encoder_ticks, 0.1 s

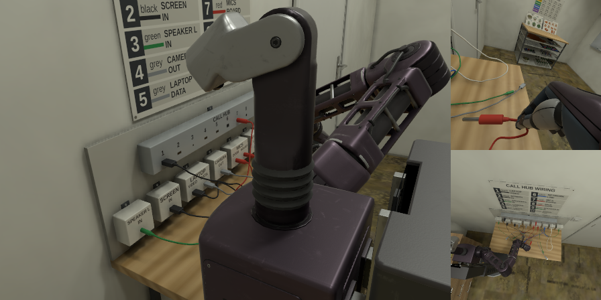R joints 36 133 -60 126 -112 70 -35, 205 -568 1012, 29 -18 -94, -54 -84 -1, 0, tips 13 35 106, 14 43 105, 5 38 53, -8 36 47, -18 35 43. Torso joints 620. Base. Camera -82 302 1422, 51 -76 -40, -84 -54 -5
2463,3566,1364,3479,771,2850,1644,0,13,35,106,14,43,105,5,38,53,-8,36,47,-18,35,43,620,0,0,2048

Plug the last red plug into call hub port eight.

2363,3533,1358,3439,774,2841,1772,0,16,61,95,18,19,93,5,38,53,-9,35,47,-18,35,42,620,0,0,2048
